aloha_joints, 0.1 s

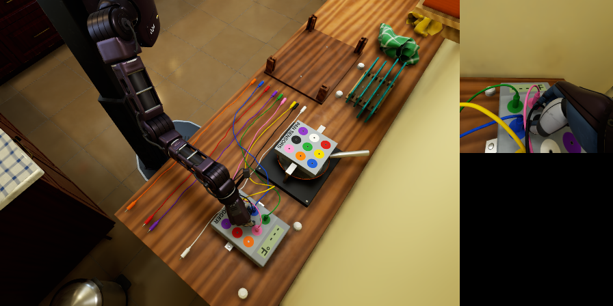R joints 20 30 27 69 10 -57 45, 506 -545 85, 40 13 -91, 35 -94 2, 12, tips 13 22 105, 13 57 106, 5 36 57, -8 33 55, -18 33 50. Torso joints 799. Base. Camera 476 -764 942, -7 46 -89, 99 12 -2
[0.345, 0.529, 0.476, 1.206, 0.174, -0.997, 0.781, 0.15, 0.013, 0.022, 0.105, 0.013, 0.057, 0.106, 0.005, 0.036, 0.057, -0.008, 0.033, 0.055, -0.018, 0.033, 0.050, 0.799, 0.000, 0.000, 0.000]

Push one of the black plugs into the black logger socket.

[0.348, 0.522, 0.474, 1.158, 0.186, -0.967, 0.774, 0.14, 0.013, 0.021, 0.105, 0.013, 0.057, 0.106, 0.005, 0.036, 0.067, -0.008, 0.033, 0.055, -0.018, 0.033, 0.050, 0.798, 0.000, 0.000, 0.000]
